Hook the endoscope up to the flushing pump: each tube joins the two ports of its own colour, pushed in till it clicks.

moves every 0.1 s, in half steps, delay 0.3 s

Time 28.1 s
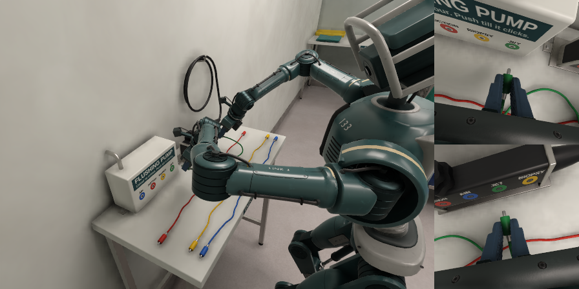C533 R499649490456587523547500588013e586573507 L465646435456587523547500588013e495584348

R500500500500500500500
hold
L497500499
R492500506 L488500498499500503500
R483500511 L478502500497500503500
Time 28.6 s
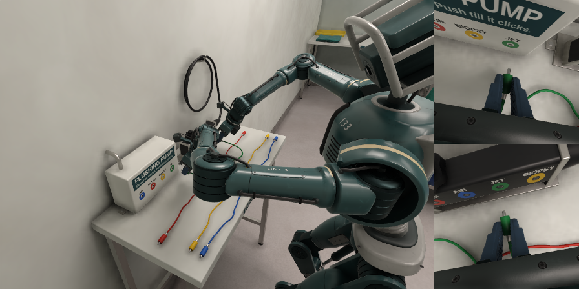C533 R497653490456587523547500588013e585575507 L464649436456587524548500588013e495585349

R478502514 L474502506
R474500515500498500500e485500489 L473502514
R477498512 L478500514
R481498510 L481500510
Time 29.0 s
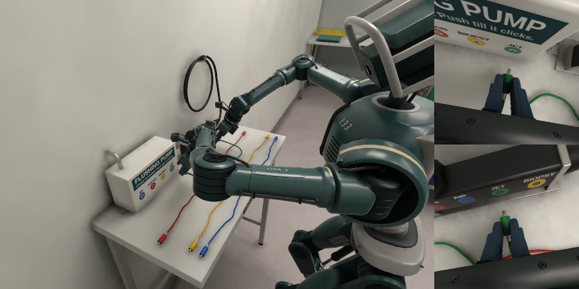C533 R494653493456587523547500588013e583576506 L460649436455586523548502588013e495585350

R486500508 L486500508
R489500505 L490500507
R492500506 L489500505501500502500
R490500507 L489500505
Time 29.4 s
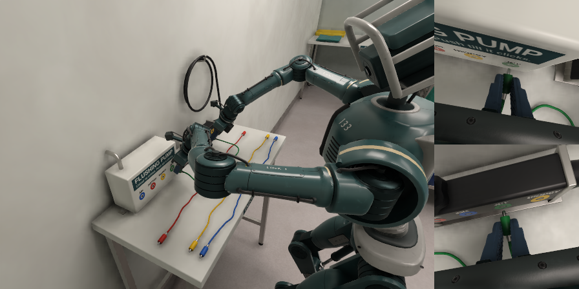C533 R490653495456587523546500589013e581576504 L456649439455586522548502588013e495586353

R486500508501500502500 L484498504502500504500
R483498511 L479498507
R479498513502500504500 L475498508
R475498517502502506500 L472498510502498506500
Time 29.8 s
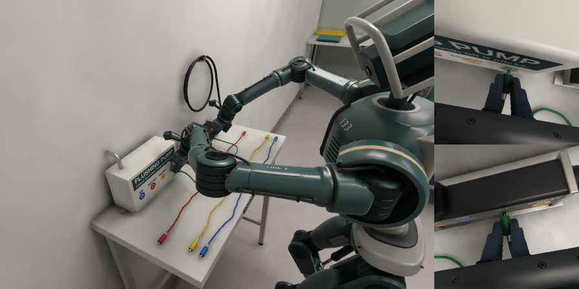C533 R489653496456587523546500589013e579577503 L455649439455586523548502588013e495587354

R471498519 L466498512
R470498521505500507500 L464498513505500507500
R468498522 L467498510
R470498521504500509500 L469498509
